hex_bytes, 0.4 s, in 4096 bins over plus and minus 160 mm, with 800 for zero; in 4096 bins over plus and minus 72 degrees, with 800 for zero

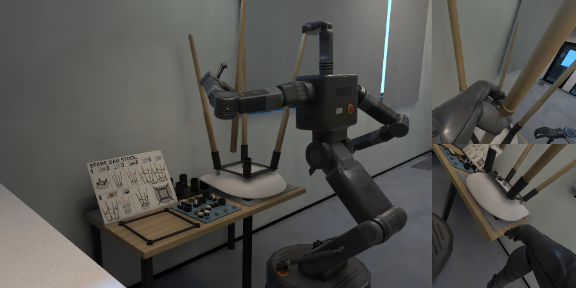R 612 637 2087, -16 99 5, -94 -17 29, 96, tips 15 -12 123, 21 106 124, 4 106 125, -13 107 122, -28 104 102. L 103 149 1919, 79 54 29, 25 16 -96, 28, tips 15 -27 124, 21 -71 125, 3 -70 125, -12 -64 122, -28 -67 109. Base. Camera 1266, 0 21 98, 100 0 0

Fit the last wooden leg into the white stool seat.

8008008008008008000008008008008008008008008008008008008008008008008B3A7799672982D8CBDBD800800800800800800800800800800800800800800800800800800
